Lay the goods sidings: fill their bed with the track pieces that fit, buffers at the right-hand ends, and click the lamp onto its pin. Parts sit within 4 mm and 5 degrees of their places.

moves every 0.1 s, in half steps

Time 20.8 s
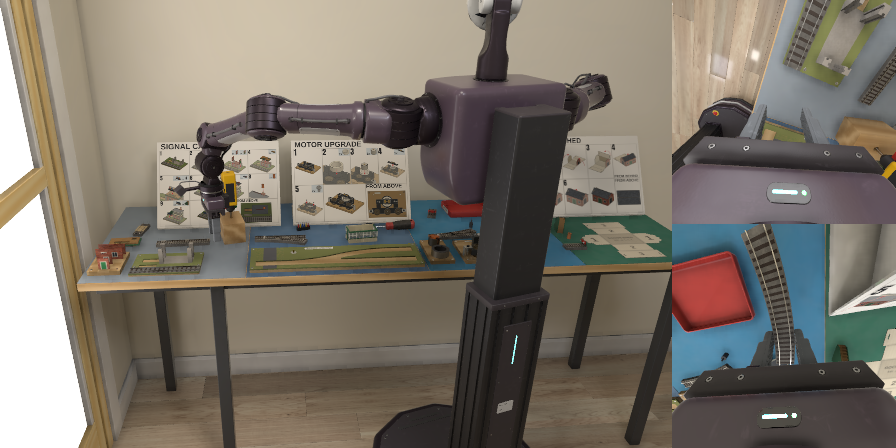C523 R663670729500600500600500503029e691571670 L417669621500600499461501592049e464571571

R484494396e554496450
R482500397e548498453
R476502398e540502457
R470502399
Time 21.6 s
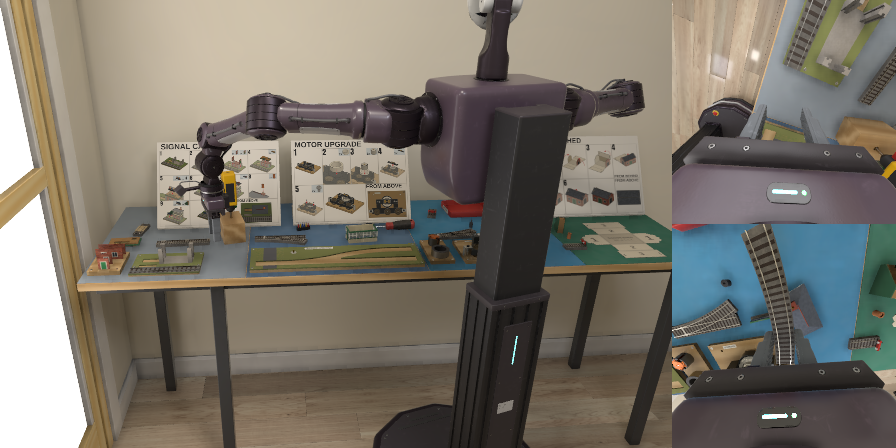C523 R649670689500600500600500503029e707572652 L417669621500600499461501592049e464570571

R453500428
R463500445
R475498463
R489498480
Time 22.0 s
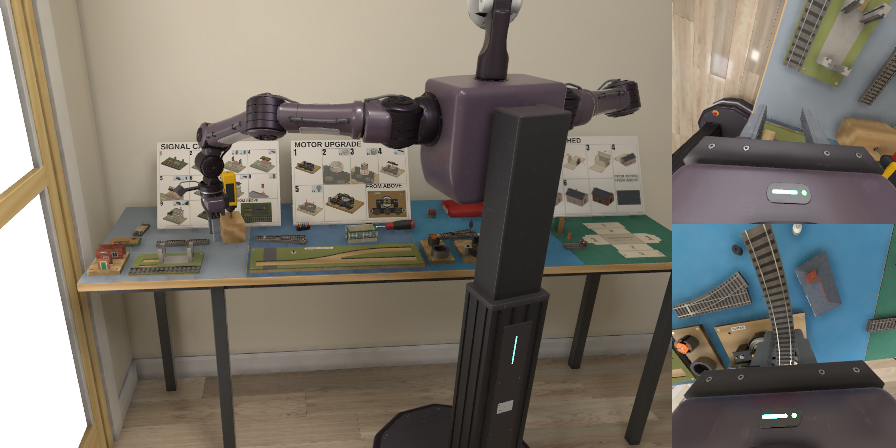C523 R640669676500600500600500503029e705572655 L417669621500600499461501592049e464570572

hold
hold
R503500500
hold
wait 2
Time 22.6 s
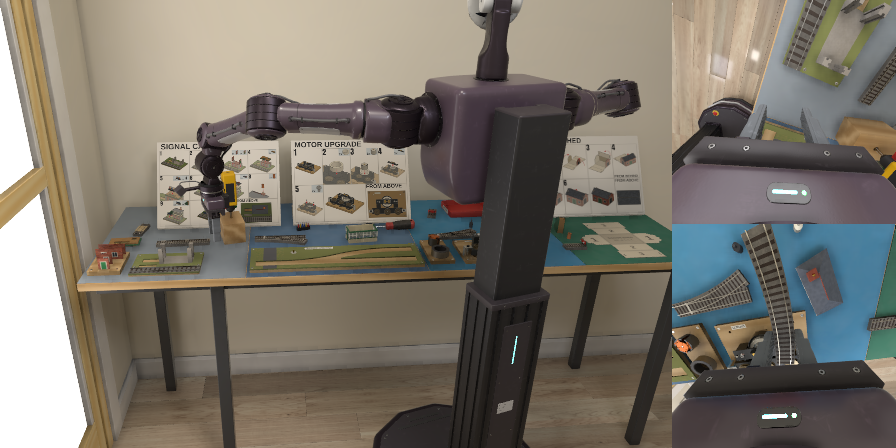C523 R640670676500600500600500503029e705572655 L417669621500600499461501592049e464570571

R502500501
hold
hold
hold
B501503498
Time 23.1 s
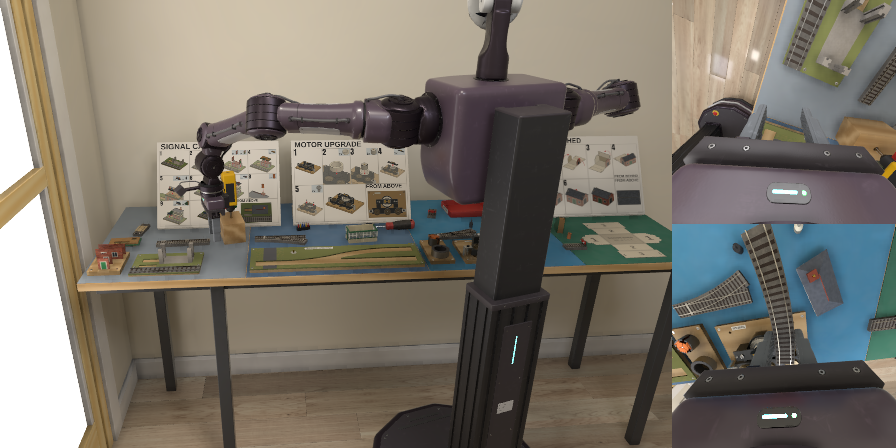C523 R640670676500600500600500503029e705572655 L417669621500600499461501592049e464570571

B502511492
B504522484
B507534476
B510543470
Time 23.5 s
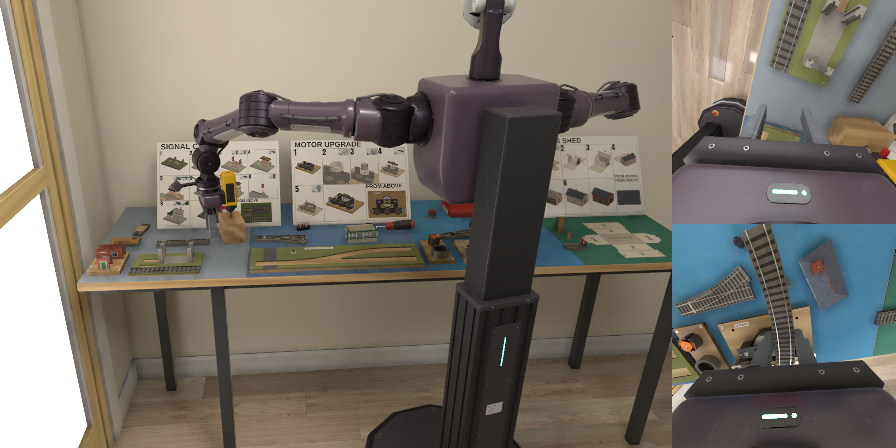C523 R637670673500600500600500498029e699572649 L411668628500600500465500594049e455570576

B511549466
B512553463
B512554462
B512552463
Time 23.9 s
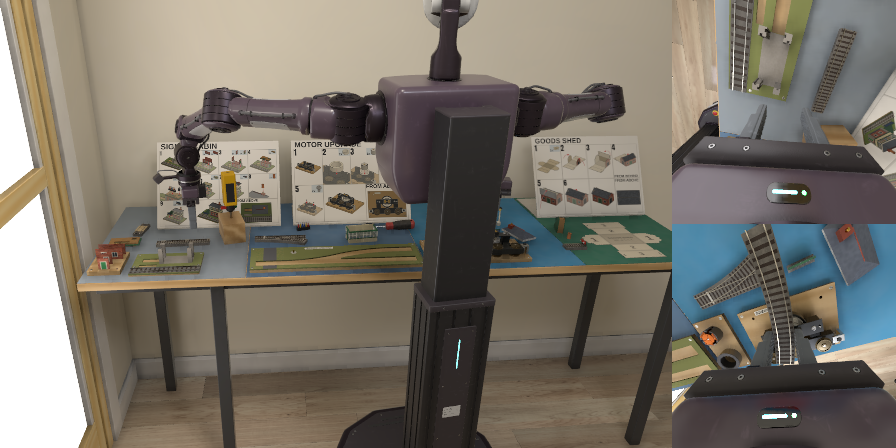C523 R623670665500600500599500487029e684572634 L394669646500600499476501597049e433570589

B511548466
B509541471
B507532477
B504521485
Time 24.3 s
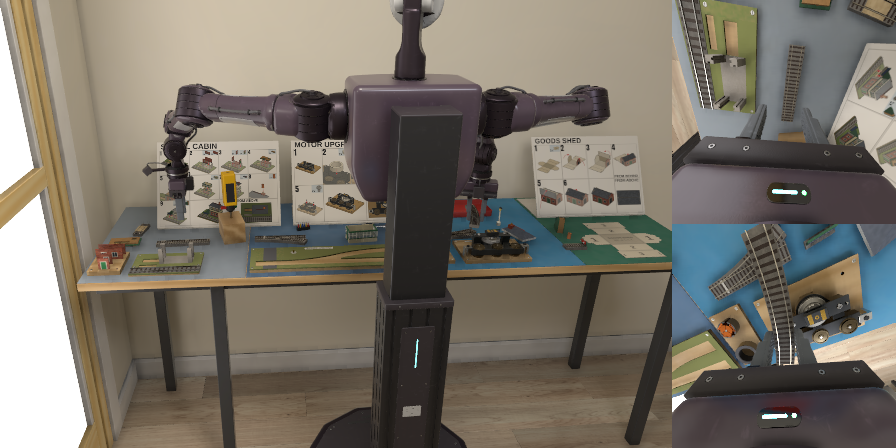C523 R613669661500600500598500479029e670572623 L383670660500600499484501599049e416570602

B502509493
hold
hold
hold
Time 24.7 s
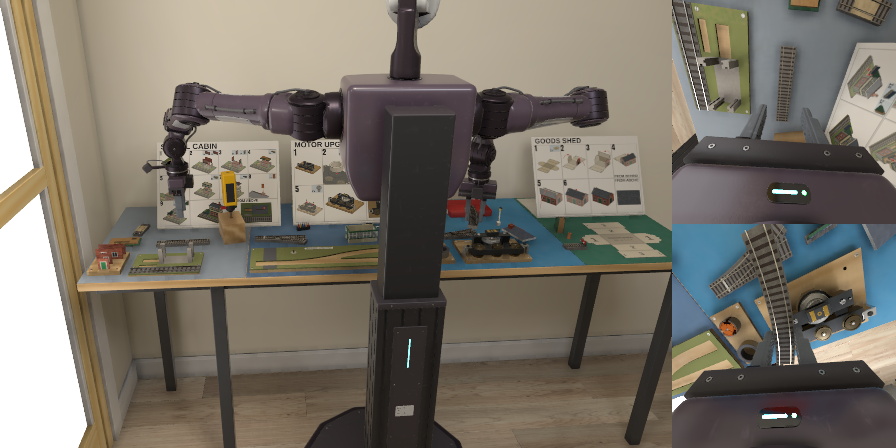C523 R612670660500600500597500477029e669572622 L382669663500600499486501599049e414570603

hold
hold
hold
hold
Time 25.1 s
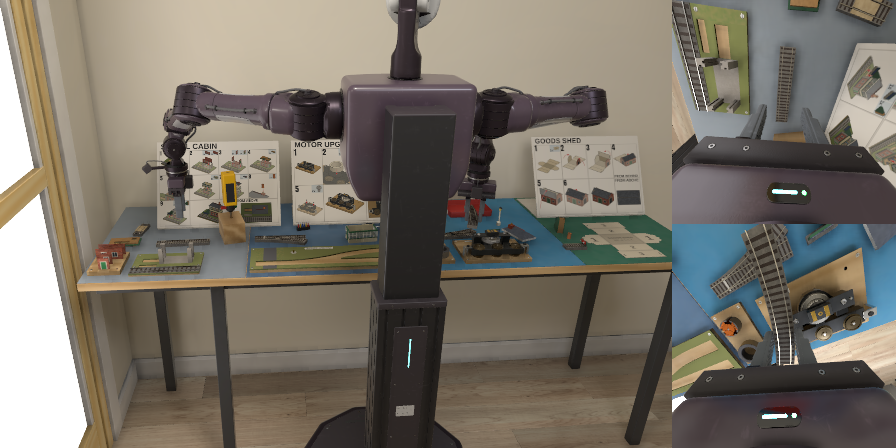C523 R611670660500600500597500477029e668572623 L381669664500600499486501599049e414570604

hold
hold
R482500490500484500500 L501516496
R459498479500468500500 L498538496
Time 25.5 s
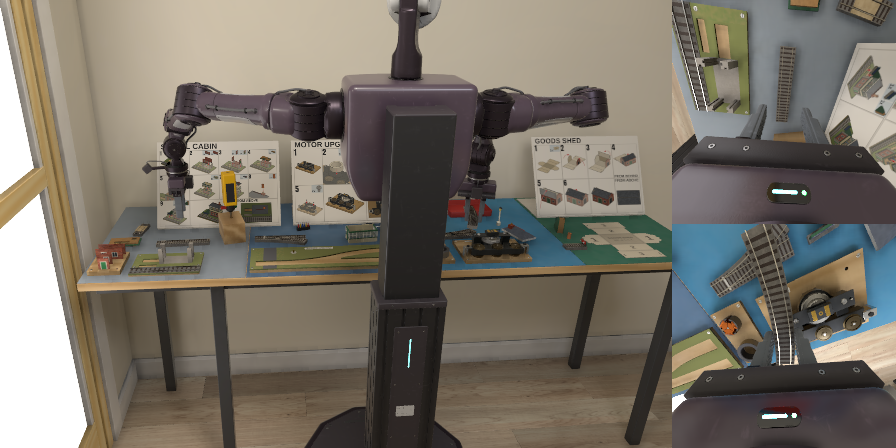C523 R610670659500600500598500482029e668572624 L382671663500600499486501599049e414571604

R436498470500450500500 L496552495
R419500463500436500500 L496556495
R409500459500428500500 L498544496
R408498460500428503500e433496597 L502528497
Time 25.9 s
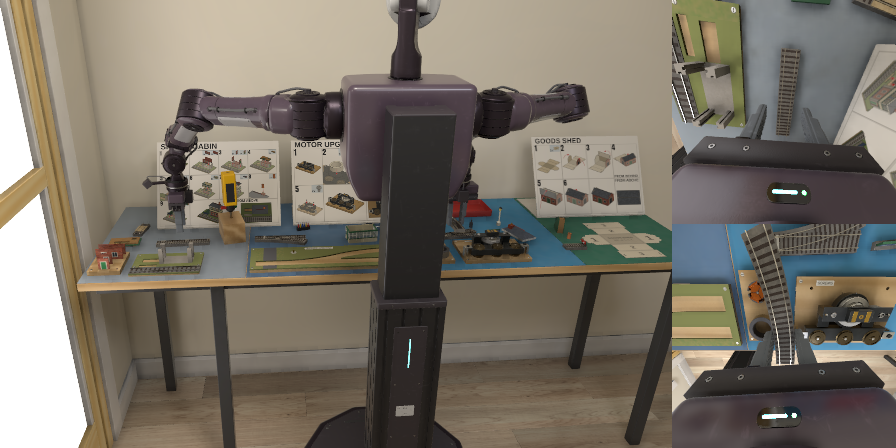C523 R596670653501600500598499520029e660573639 L381681663500600499486501599049e415575608

R408498465499428502500e416498595 L501512498
R407498472500428500500e402506592
R406500481500428503500e396502583
R406500491500428503500e394500568
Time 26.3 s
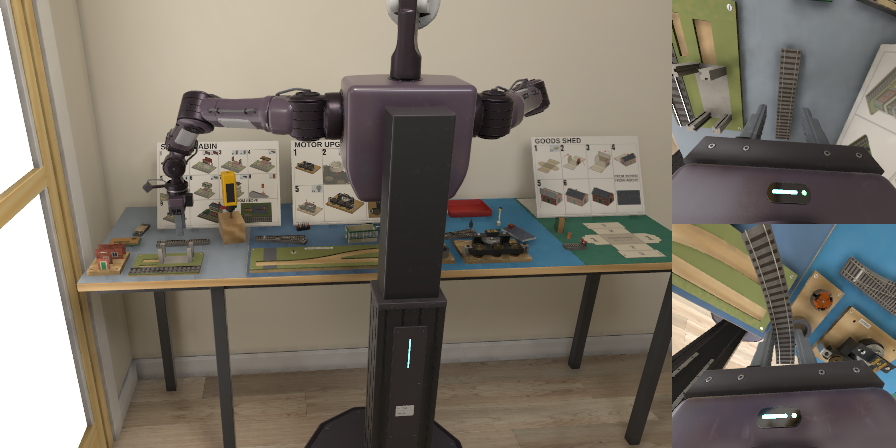C523 R572670646500600500568500574029e638573659 L380684663500600499486501599049e415577608

R404498501499428502500
R402498507500428500500
R403500513500428500500 L504498498
R405506517500428503500
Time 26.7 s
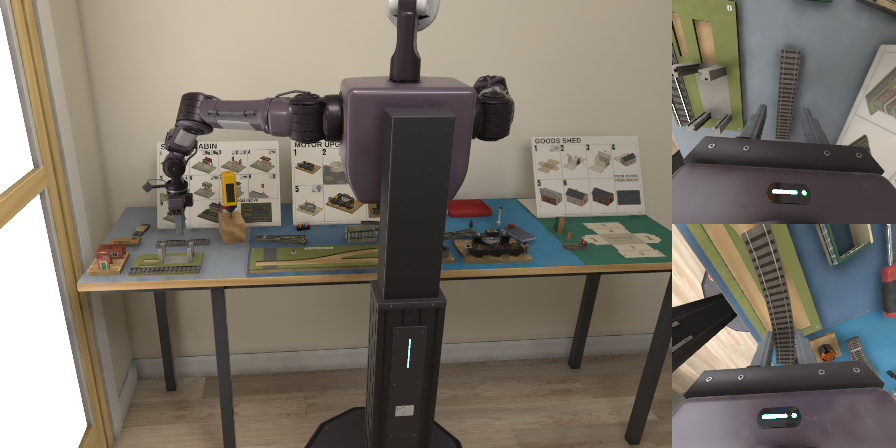C523 R550670648501600500518500598029e614573669 L380684663500600499486501599049e415577607

R413524517500434503500
R426544515500444503500
R458560507502468501500
R489566502502490501500
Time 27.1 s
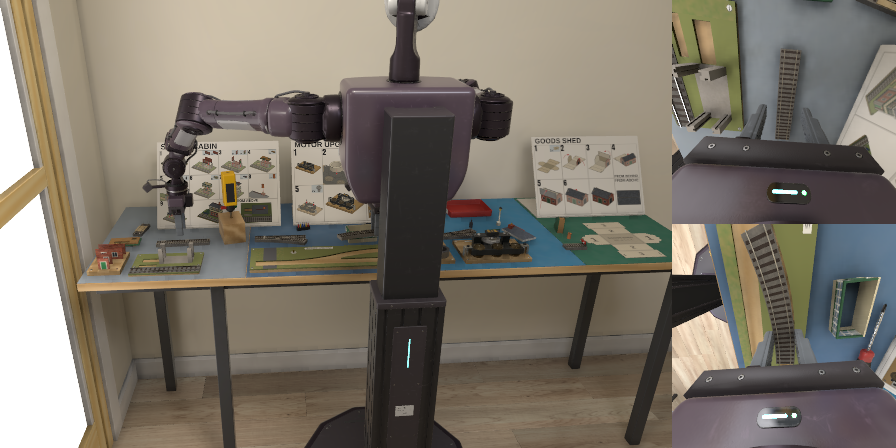C523 R534679651501600500479501598029e597577670 L380684663500600499486501599049e415577607

R503554500
R506534499
R504516498
R501504498500500500500
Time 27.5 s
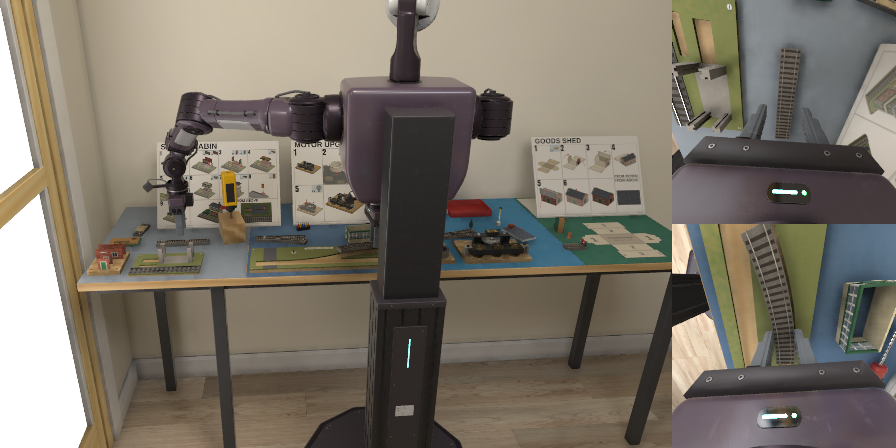C523 R534687651500600500478500598029e596582670 L381684663500600499486501599049e415577607

hold
hold
R504498498
hold
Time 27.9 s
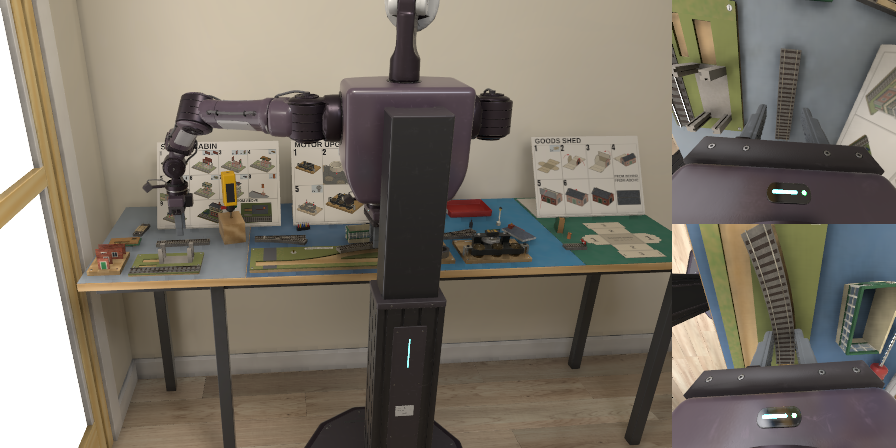C523 R534687651500600500478500598029e596582670 L380684663500600499486501599049e415577607

L504496498
L504496498
hold
hold
R502504501 L504512501
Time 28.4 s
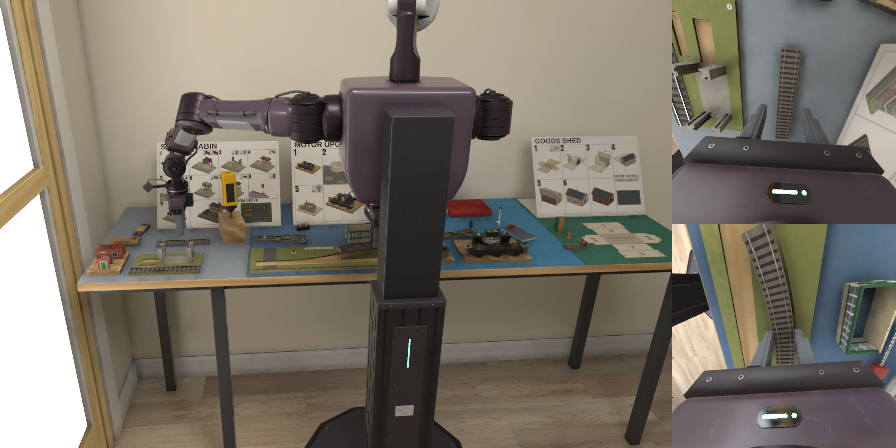C523 R534687651500600500478500598029e596582670 L381684663500600499486501599049e415577607

R502510504 L504528501
R502514504 L504534501
R502516501 L503532500
R501516498 L503526500
